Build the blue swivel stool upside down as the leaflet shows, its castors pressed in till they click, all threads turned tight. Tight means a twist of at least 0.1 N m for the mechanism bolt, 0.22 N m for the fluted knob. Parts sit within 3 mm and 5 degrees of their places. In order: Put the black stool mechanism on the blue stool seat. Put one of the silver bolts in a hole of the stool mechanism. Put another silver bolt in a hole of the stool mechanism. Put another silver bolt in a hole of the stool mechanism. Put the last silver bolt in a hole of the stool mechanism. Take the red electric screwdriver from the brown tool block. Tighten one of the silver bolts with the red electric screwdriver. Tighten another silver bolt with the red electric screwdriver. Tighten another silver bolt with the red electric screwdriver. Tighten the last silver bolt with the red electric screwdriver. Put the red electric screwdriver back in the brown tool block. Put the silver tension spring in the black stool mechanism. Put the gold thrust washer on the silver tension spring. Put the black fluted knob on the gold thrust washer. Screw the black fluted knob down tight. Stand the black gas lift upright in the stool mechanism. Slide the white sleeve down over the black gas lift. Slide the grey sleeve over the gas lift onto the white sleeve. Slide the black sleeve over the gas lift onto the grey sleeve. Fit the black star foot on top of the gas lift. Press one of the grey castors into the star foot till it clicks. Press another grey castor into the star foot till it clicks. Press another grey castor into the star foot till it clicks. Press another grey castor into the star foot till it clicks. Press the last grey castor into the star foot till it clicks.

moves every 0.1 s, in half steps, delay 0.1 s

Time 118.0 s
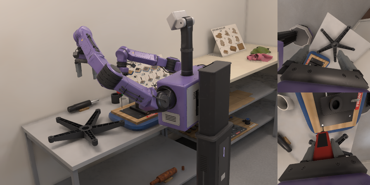C520 R461660742484598487565500424046e549632760 L428613648500600500413500549094e464593581

R500500500
hold
hold
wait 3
R500500500
R500506500
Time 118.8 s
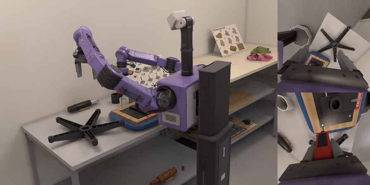C520 R461661742485598487564500424046e549633760 L428613648500600500413500549094e464593581

R500510500
R500512500
R502512501
R502514501
R502518501
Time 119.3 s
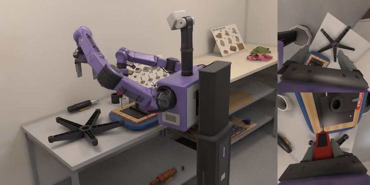C520 R461662742485598487565500424046e549634760 L428613648500600500413500549094e464593581

R500520500
R500522500
hold
hold
hold
